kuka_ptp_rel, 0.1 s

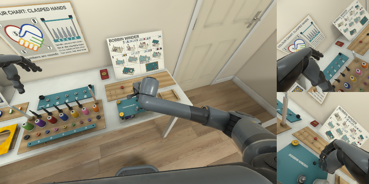R joints 33 41 -59 117 17 -75 62, 522 -39 100, 0 0 -100, 97 22 0, 10, tips 17 36 122, 25 63 124, 6 61 124, -14 42 56. L joints 3 58 22 130 59 -96 24, 479 399 325, 0 1 -100, -100 -1 0, 96, tips 17 13 122, 29 -106 123, 6 -107 125, -18 -107 121. Torso joints 703. Base. Head -5 52. Camera 124 -7 645, 62 -5 -79, -9 -100 0

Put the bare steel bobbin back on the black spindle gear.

R: PTP_REL {A1 -0.09, A2 0.11, A3 0.03, A4 0.19, A5 -0.05, A6 -0.01, A7 0.03}
R: GRIP(0.0)
L: PTP_REL {A1 -0.06, A2 -0.01, A3 0.10, A4 0.19, A5 0.02, A6 -0.09, A7 0.08}
